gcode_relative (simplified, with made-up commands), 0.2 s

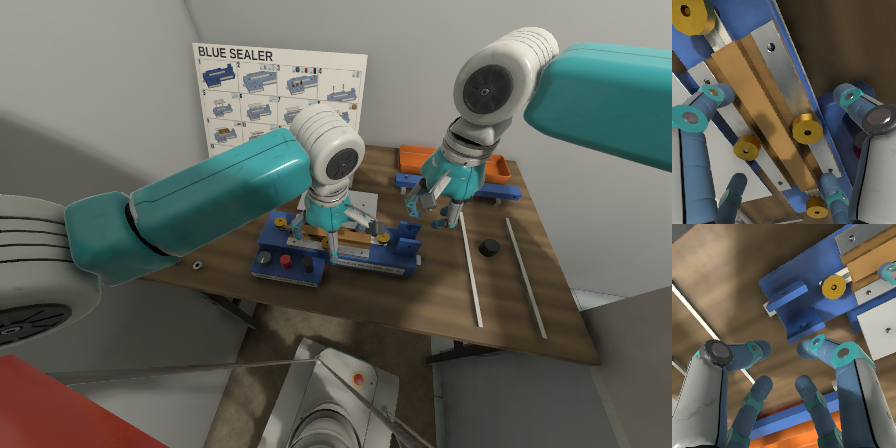R 431 -51 144, 1 -2 -100, 90 43 0, 34, tips 0 -24 123, 24 0 123, 0 23 123, -23 0 123. L 368 120 82, 9 4 -100, -87 -48 -10, 105, tips 0 59 124, 59 0 123, 0 -59 123, -59 0 123. Base. Head 20 55. Camera 144 25 456, 54 20 -82, 34 -94 0

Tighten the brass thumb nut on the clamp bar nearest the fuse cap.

T1 G91 G1 X0.0 Y0.0 Z0.0 A0.0 B0.0 C0.0 S33.8
T2 G91 G1 X2.5 Y1.1 Z0.6 A0.6 B0.0 C-3.0 S105.5
